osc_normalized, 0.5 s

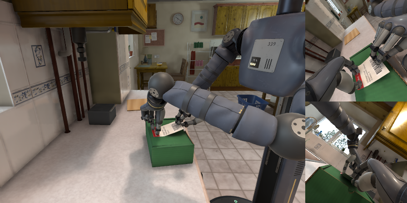R 437 -7 1013, 85 -6 -53, 53 -1 85, 2, tips 15 37 124, 23 55 125, 7 55 126, -10 43 56, -22 42 51. L 531 -9 1000, 1 -3 -100, 1 100 -3, 22, tips 14 -28 124, 23 -65 126, 6 -66 125, -10 -40 66, -21 -39 60. Base. Camera 680 547 1305, -22 -92 -32, -97 24 -1

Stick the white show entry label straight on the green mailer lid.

[0.018, 0.003, 0.011, 0.033, 0.334, -0.001, 0.56, 0.004, -0.058, 0.000, -0.001, 0.031, -0.001, 0.000, 0.039, -0.001, 0.004, -0.016, 0.037, 0.004, -0.012, 0.039, 0.000, 0.000, 0.000, 0.000, 0.000, 0.000, 0.50, 0.000, 0.000, 0.000, 0.000, 0.000, 0.000, 0.000, 0.000, 0.000, 0.000, 0.000, 0.000, 0.000, 0.000, 0.000, 0.000, 0.000, 0.000]
